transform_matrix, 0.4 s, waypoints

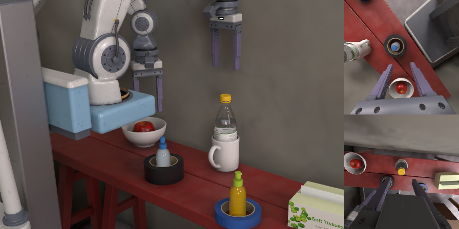R 657 -252 815, 0 0 -100, 0 -100 0, 60. L 500 -100 696, 0 0 -100, -84 54 0, 50. Camera -406 -1051 1134, 68 65 -33, 68 -73 -4
right matrix: 1.000 0.002 -0.001 0.657 0.002 -1.000 -0.002 -0.252 -0.001 0.002 -1.000 0.815; gripper: 0.060
left matrix: -0.540 -0.842 0.003 0.500 -0.842 0.540 0.001 -0.100 -0.003 -0.002 -1.000 0.696; gripper: 0.050

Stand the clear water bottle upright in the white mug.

done
